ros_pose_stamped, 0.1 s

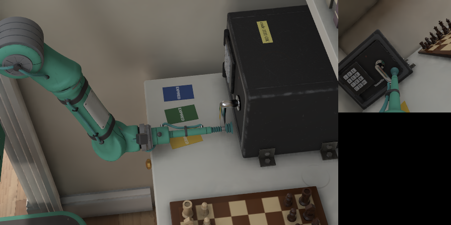R 83 -709 883, 0 -100 0, -87 0 -50, 40. Camera -790 -514 2021, 64 -3 -77, -10 -99 -5
pose: {position: {x: 0.0828, y: -0.7091, z: 0.8832}, orientation: {x: 0.353, y: -0.611, z: 0.614, w: 0.353}}
gripper: {position: 0.0400}

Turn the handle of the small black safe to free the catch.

pose: {position: {x: 0.0895, y: -0.7252, z: 0.8831}, orientation: {x: 0.354, y: -0.612, z: 0.613, w: 0.352}}
